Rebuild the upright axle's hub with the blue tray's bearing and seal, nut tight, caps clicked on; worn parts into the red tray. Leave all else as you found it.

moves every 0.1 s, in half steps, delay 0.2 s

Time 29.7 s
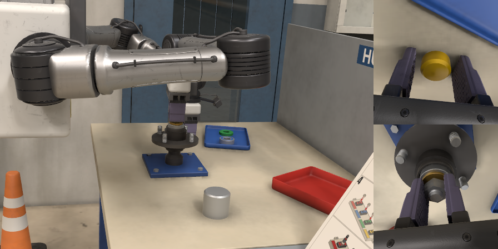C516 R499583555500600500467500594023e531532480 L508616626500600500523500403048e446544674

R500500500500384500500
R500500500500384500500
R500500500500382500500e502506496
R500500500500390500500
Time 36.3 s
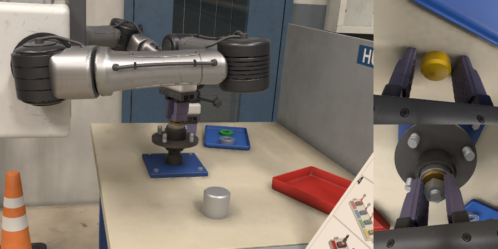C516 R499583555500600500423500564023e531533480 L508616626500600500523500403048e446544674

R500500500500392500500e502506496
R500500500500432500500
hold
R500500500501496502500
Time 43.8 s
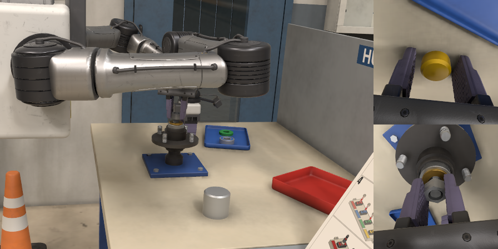C516 R499582555500600500401500513023e531535479 L508616626500600500523500403048e446544674

R509450489500588500500e496458483 L502418499
R516466477500594500500e497468468 L500406493
R528486459500602500500e498480448 L497408471
R536504443500608500500e497488432 L494424448500500500508
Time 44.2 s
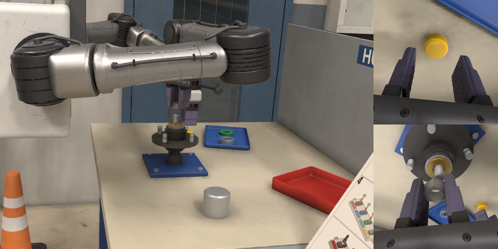C516 R501573552500600500426500568023e530527476 L508600626500600500523500403048e444537674

R540516438500608500500 L491442424
R540520438498608501500 L490452407
R538528442498608501500 L490458400
R539532444500610500500e489508435 L489458399e567464456
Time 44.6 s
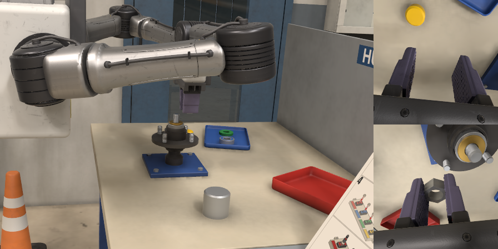C516 R509575540500600500498500600023e529526461 L506586611501600500523500403051e451531671

R538532445500608500500e488506436 L489460399
R536532443500608500500 L489460399
R536534443500608500500 L489464399
R538534445500608500500 L488470397
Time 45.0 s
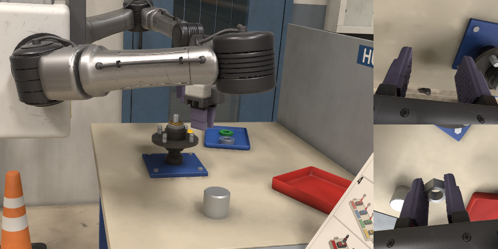C516 R517582528500600500572500570023e526529447 L503577589501600500523500403056e466523661

R536536446500608500500e482514449 L488480394
R534538450500608500500 L488488394
R524546461500608500500 L489500406
R516556474498608501500 L491516424e546496437
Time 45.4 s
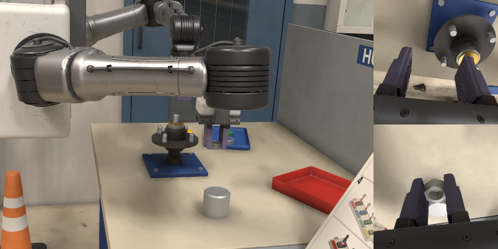C516 R525590516500600500600500496023e523533435 L501572566500600501523500403056e480518644

R508564490500608500500 L494540456e531508460
R503570498500608500500 L497556485e519528482
R500570500500600500500 L499556498e512534497
R500562500500588500500 L500544500
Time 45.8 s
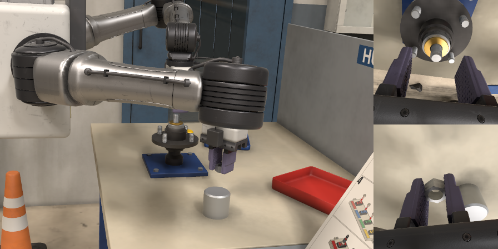C516 R527604513500600500565500424023e522541433 L499580555500600500523500403056e488520635

R500546500500560500500 L500524500
R500530500500530500500 L500508500
R498516501500512500500
hold
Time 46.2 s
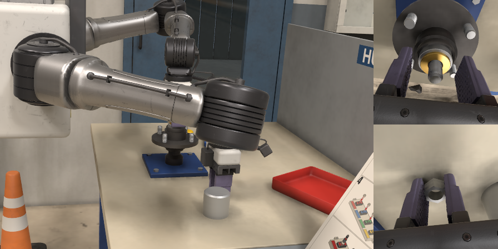C516 R527614512499600500526500403023e522546434 L499585555500600500523500403056e489523634

R500500500
R500500500500500500500
R500500500500500500515 L500498500500500500460
L500498500500500500460
L500500500500500500460
hold
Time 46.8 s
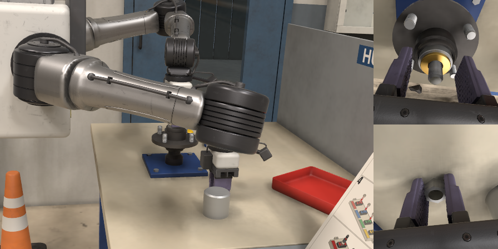C516 R527615513500600500523500403024e522548434 L499585555500600500523500403056e489523634

L500500500500500500460
L500500500500500500460
L500500500500500500490
L500500500500500500490
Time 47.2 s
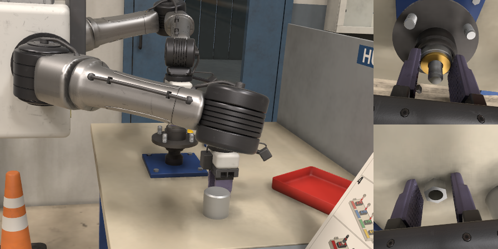C516 R527615513500600500523500403038e522548434 L499585555500600500523500403035e489524634

L500496500500500500490
L500478500
R500496500 L501456502
R500476500 L504444502
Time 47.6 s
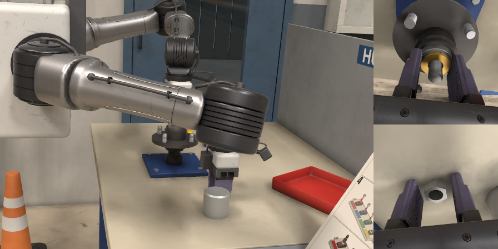C516 R527615513500600500523500403038e522548434 L499584555500600500523500403035e489522635

R500450500e499468496 L512446504
R501422502e498454494 L536466517e493486500
R498408504e498450497 L561488529e490500514
R490408517e502450511 L579508538
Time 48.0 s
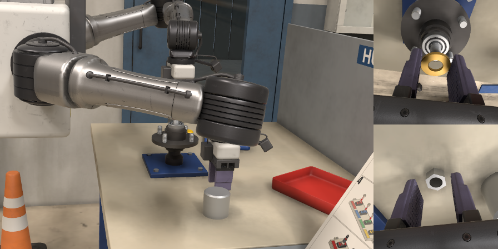C516 R527605513500600500523500403038e522542433 L503573556500600500523500403035e487517636

R479414534500500500524 L590518543
R467424551 L591524544
R458432563 L591528544
R454438571 L593532543
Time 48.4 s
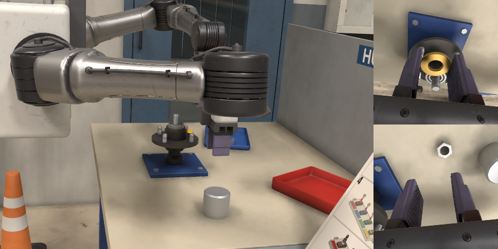C516 R523586519500600500523500403043e524532438 L521576565500600500523500403035e486522638

R452446572 L592532542
R450456576e513462586 L592532542e514522485
R446468581 L590532543e517520479
R444480584 L593530543e521524471
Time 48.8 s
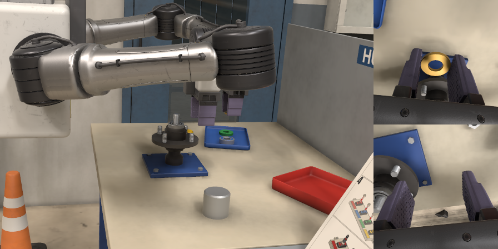C516 R512574535500600500523500403062e528524455 L541583574499600500523500403035e489528636

R446492583 L590532543
R455510565 L581538537
R469530543 L569550530
R485552520 L550568519
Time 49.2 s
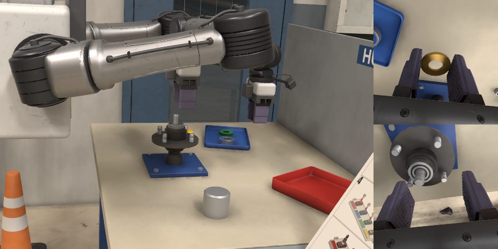C516 R501573552500600500523500403062e529520475 L560590583499600500523500403035e493535630

R496564505 L531580510
R500560500 L515586504e510542479
R500542500 L503582501
R500522500 L501562497
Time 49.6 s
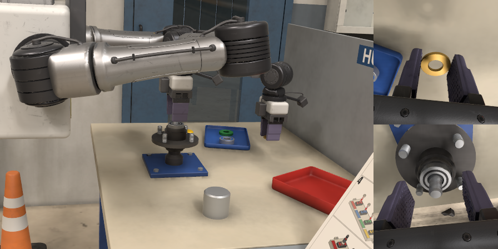C516 R499585555500600500523500403062e530527480 L568606587500600500523500403035e497544624

L500542500500500500500
L500516500
L500504500
hold
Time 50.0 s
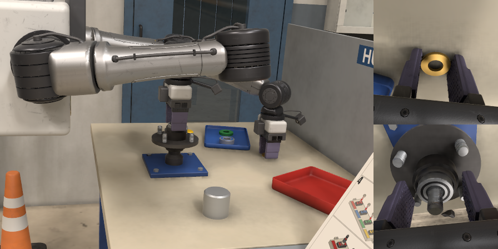C516 R499588555500600500523500403062e530529480 L567616587500600500523500403035e497550622

hold
R500500500
hold
hold
L499500498
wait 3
R500500500500500500460 L500502500500500500515
R500500500500500500460
R500500500500500500460
hold
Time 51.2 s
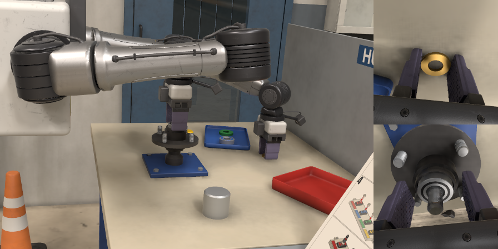C516 R499587555500600500523500403062e530529480 L567616586500600500523500403035e497550622

hold
L500500500
R500500500500500500460
R500500500500500500460
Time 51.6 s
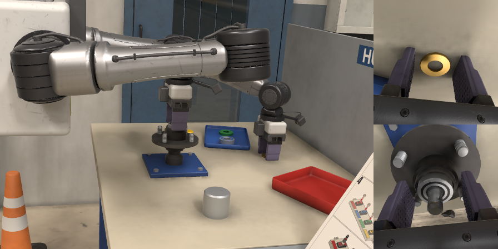C516 R499587555500600500523500403051e530529480 L567616586500600500523500403049e497550622

R500500500500500500490
R500500500500500500490
R500488500500500500490 L500486500
R500464500 L500460500
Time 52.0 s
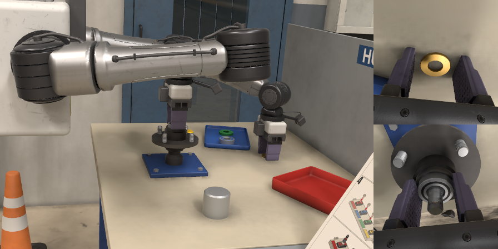C516 R499587555500600500523500403041e530529480 L567616586500600500523500403050e497550622

R500444500 L500430500
R500434500 L497408499
R502442489 L485404493
R505458472 L464416483e486442526
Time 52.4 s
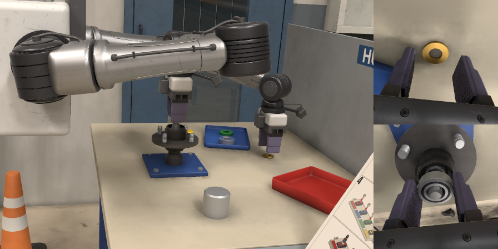C516 R499579555500600500523500403041e529523479 L567605586500600500523500403050e496543625

R510482444 L439432471500500500528
R514504418 L421446462
R514524403 L410458457
R514538401e490524397 L405460454499500503500
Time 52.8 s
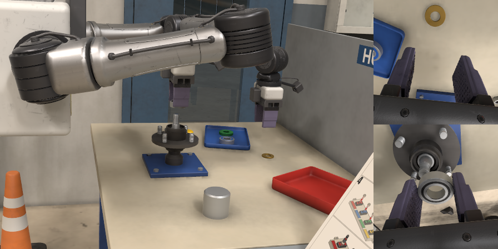C516 R501572546500600500523500403041e529521466 L558588582501600500523500403050e492532632

R515546405e484526399 L403460455
R514550408 L405460456
R513556413 L405464456e487466509
R513562420 L402468453e489466505
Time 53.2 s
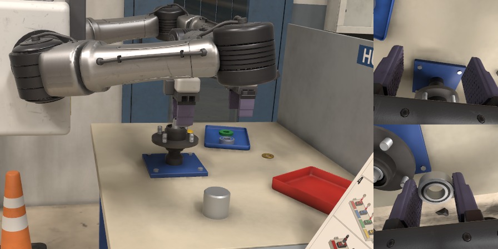C516 R504580525500600500523500403041e526527444 L537579573501600500523500403078e488526638

R510570437 L401476451e493472500
R505580458 L401484451
R501588477 L403494455
R502588492 L411504459
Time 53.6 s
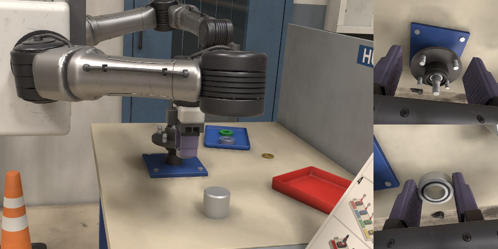C516 R506595510500600500523500403041e520538429 L516572563501600500523500403078e486519638

R502572499e502540506 L435524469
R501550502e503522508 L463548482
R501526502 L485566493
R500510500 L496574498
